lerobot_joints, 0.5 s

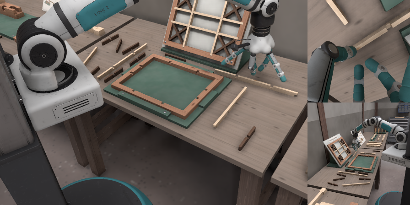R joints 8 64 56 0 60 -33, 760 -94 70, 0 0 -100, 90 43 0, 23, tips 0 -19 147, 113 -37 129, 11 16 146, -11 16 147, -113 -37 129. Torso joints 645. Base. Camera -15 -822 769, 33 70 -63, 87 -48 -8
{"j1.pos": 7.7, "j2.pos": 63.9, "j3.pos": 56.1, "j4.pos": -0.1, "j5.pos": 59.7, "j6.pos": -33.0, "grip.pos": 14, "thumb_x.pos": 0.0, "thumb_y.pos": -19.4, "thumb_z.pos": 146.6, "index_x.pos": 113.1, "index_y.pos": -36.9, "index_z.pos": 128.7, "middle_x.pos": 11.2, "middle_y.pos": 15.8, "middle_z.pos": 146.4, "ring_x.pos": -11.0, "ring_y.pos": 15.6, "ring_z.pos": 146.6, "little_x.pos": -113.1, "little_y.pos": -36.9, "little_z.pos": 128.7, "t1.pos": 644.8, "forward.pos": 0.0, "left.pos": 0.0, "turn_left.pos": 0.0}

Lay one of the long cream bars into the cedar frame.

{"j1.pos": 7.7, "j2.pos": 63.2, "j3.pos": 56.2, "j4.pos": -0.1, "j5.pos": 60.2, "j6.pos": -33.0, "grip.pos": 15, "thumb_x.pos": 0.0, "thumb_y.pos": -19.0, "thumb_z.pos": 147.0, "index_x.pos": 112.4, "index_y.pos": -37.0, "index_z.pos": 128.5, "middle_x.pos": 11.0, "middle_y.pos": 15.9, "middle_z.pos": 146.7, "ring_x.pos": -11.1, "ring_y.pos": 16.0, "ring_z.pos": 146.8, "little_x.pos": -112.4, "little_y.pos": -37.0, "little_z.pos": 128.5, "t1.pos": 621.7, "forward.pos": 0.1, "left.pos": 0.0, "turn_left.pos": 0.0}
